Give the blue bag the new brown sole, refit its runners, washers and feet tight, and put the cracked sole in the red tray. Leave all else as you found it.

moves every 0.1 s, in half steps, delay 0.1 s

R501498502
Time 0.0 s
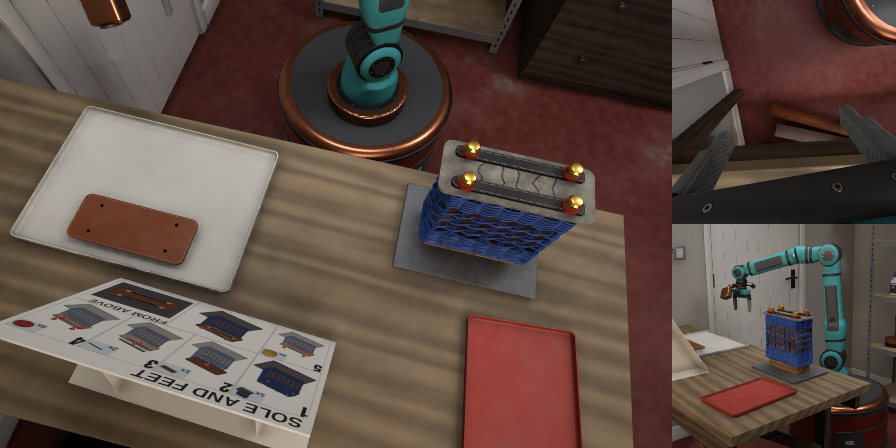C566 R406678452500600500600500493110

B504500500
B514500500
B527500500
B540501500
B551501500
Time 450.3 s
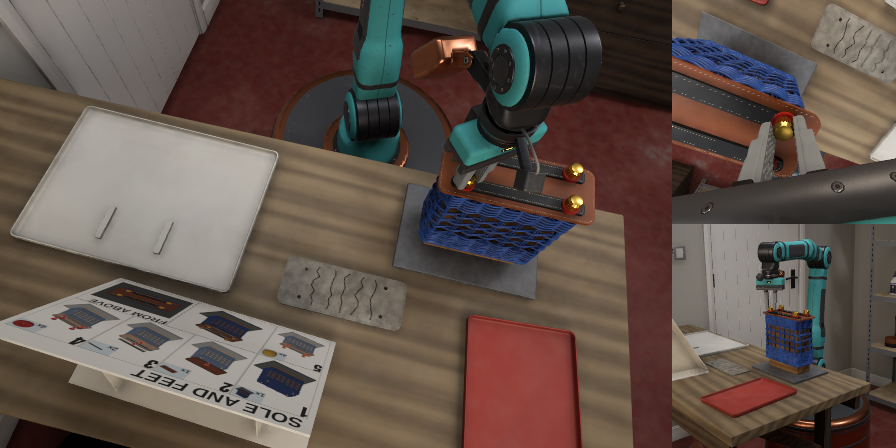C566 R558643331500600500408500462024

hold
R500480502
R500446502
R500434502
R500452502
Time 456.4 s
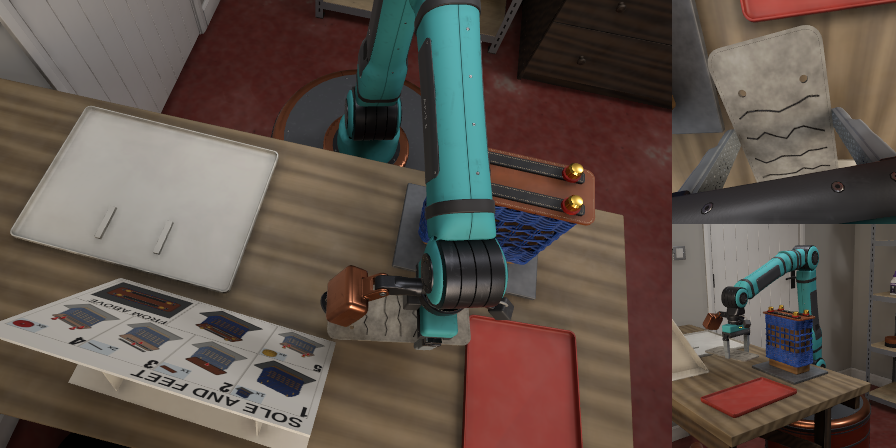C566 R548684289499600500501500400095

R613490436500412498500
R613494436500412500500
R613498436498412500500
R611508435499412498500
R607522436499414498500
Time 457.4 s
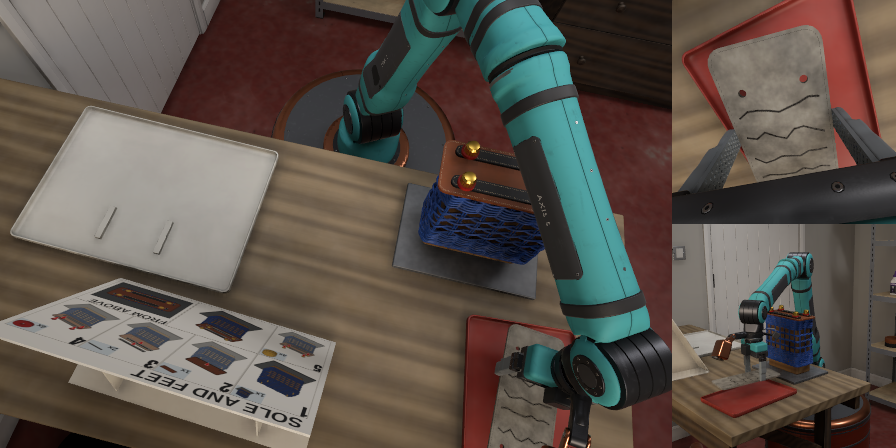C566 R591692264500600500596501471095

R500522500
R498506501500496500500
hold
hold
hold
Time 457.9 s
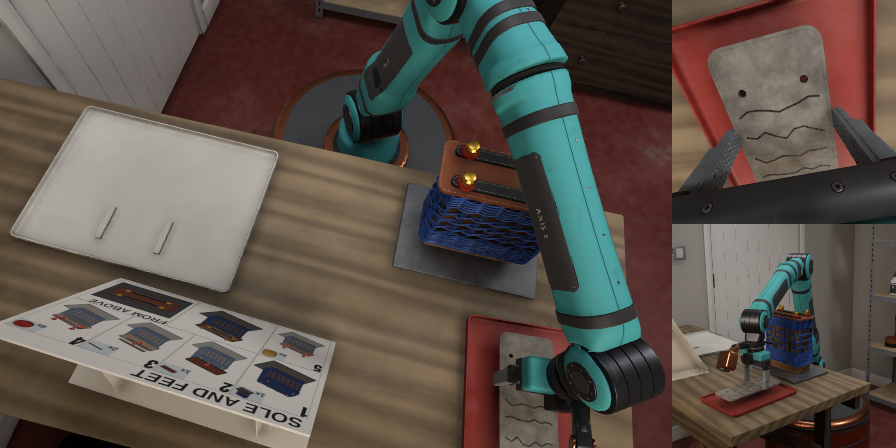C566 R593698263500600500599500484095

hold
hold
R498494501
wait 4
R498516501
R498534501
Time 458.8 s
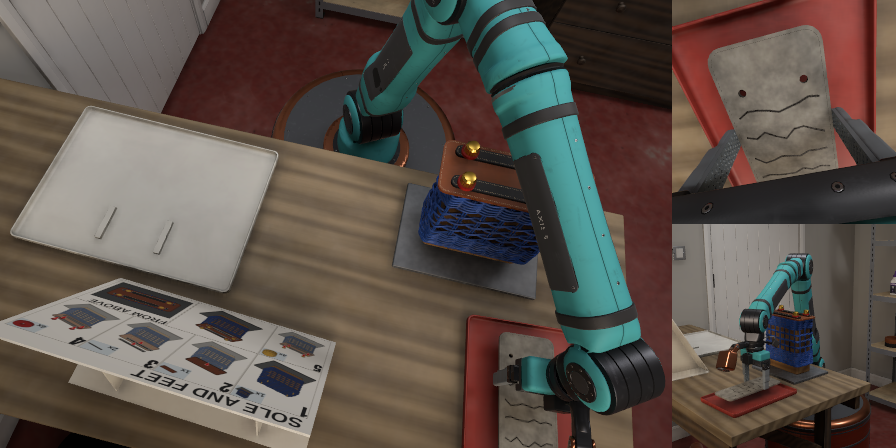C566 R592698263500600500599500484095

R498542501
R500534502
R500518502
R500506502
hold
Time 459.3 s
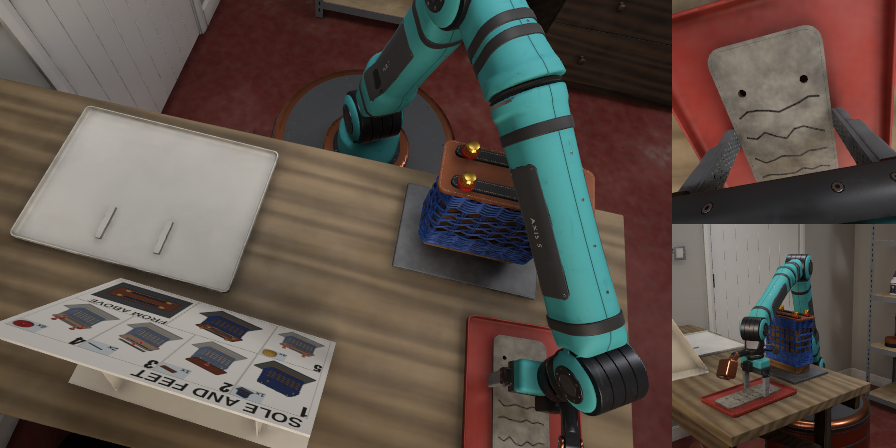C566 R592705263500600500599500484095

hold
hold
R498496501500500500515
hold
hold
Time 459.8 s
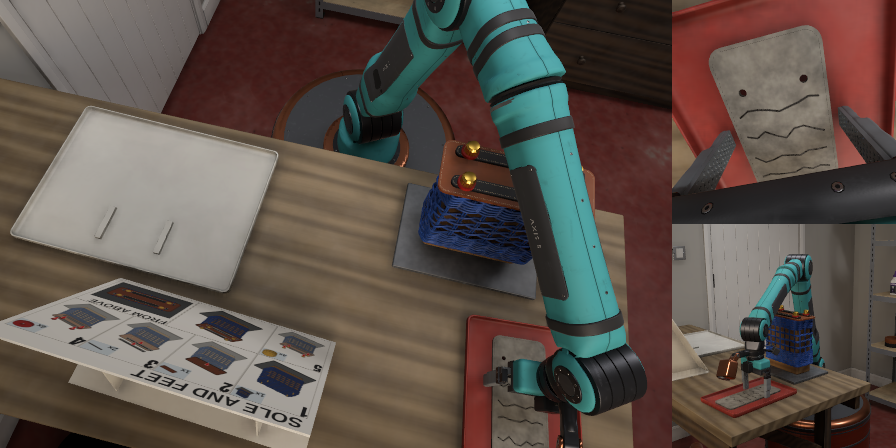C566 R592705263500600500599500484110

hold
R500484502
R500462502
R500434502
R498410501
R498394501
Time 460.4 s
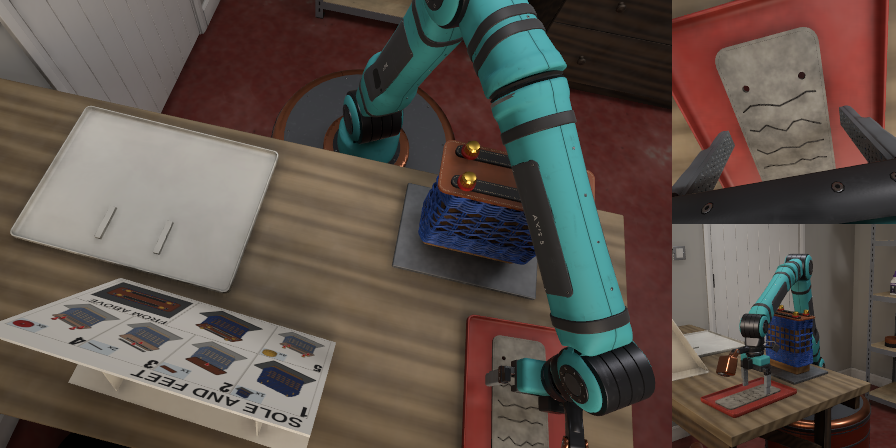C566 R592702263500600500599500484110

R498386501
R500384502
R500384502
R500394502
R497408503
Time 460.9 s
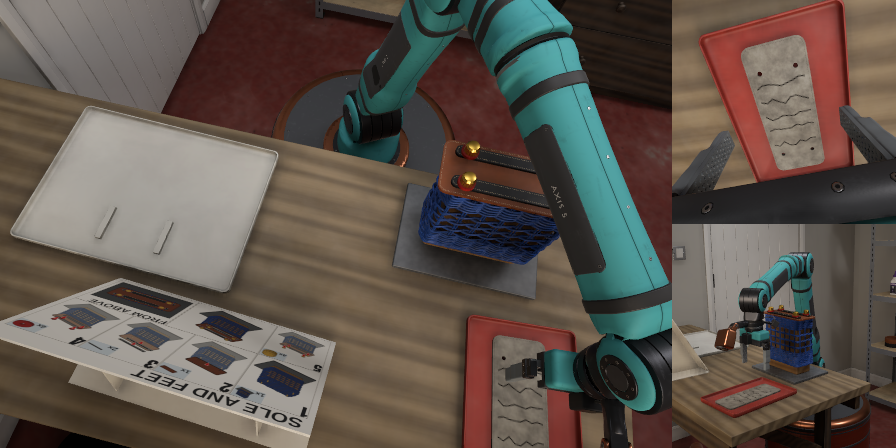C566 R592679263500600500599500484110

R497434503
R498460501
hold
R500494502
hold
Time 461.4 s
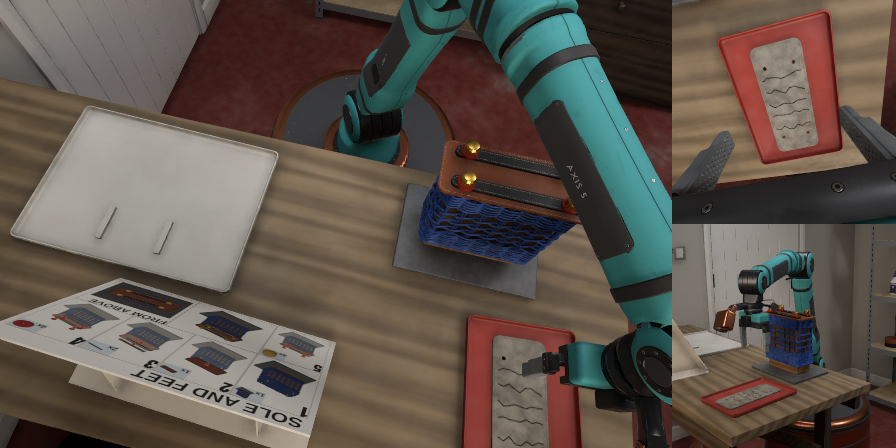C566 R592664263500600500599500484110

hold
hold
hold
hold
hold
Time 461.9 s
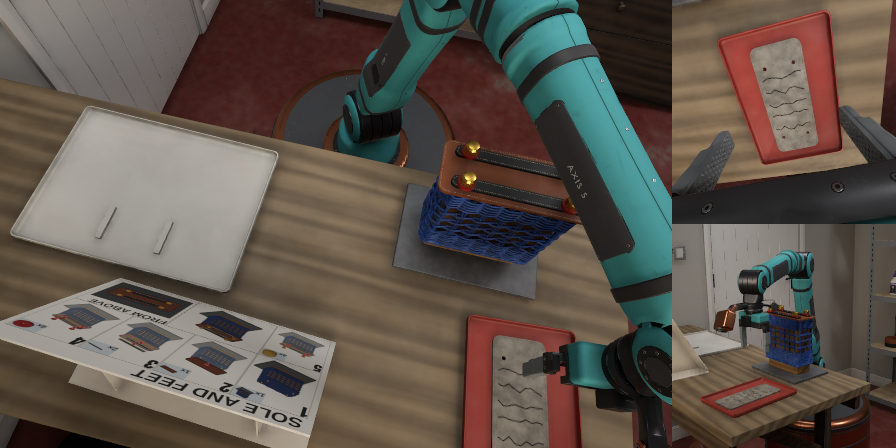C566 R592664263500600500599500484110

hold
hold
hold
hold
hold
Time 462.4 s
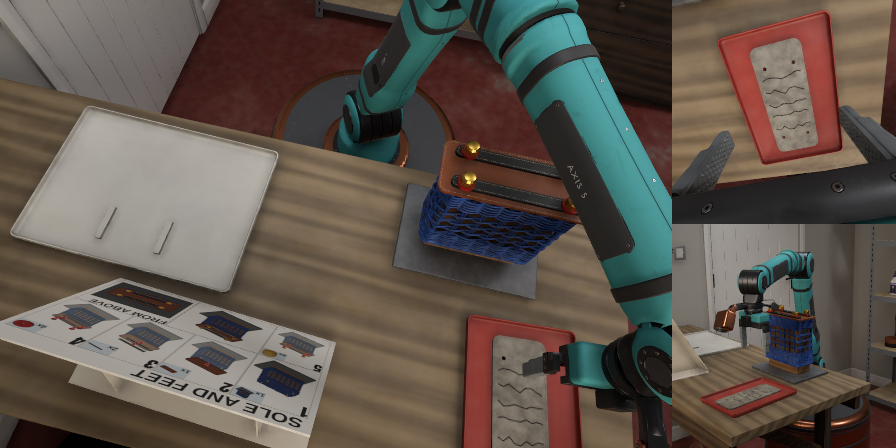C566 R592664263500600500599500484110

done
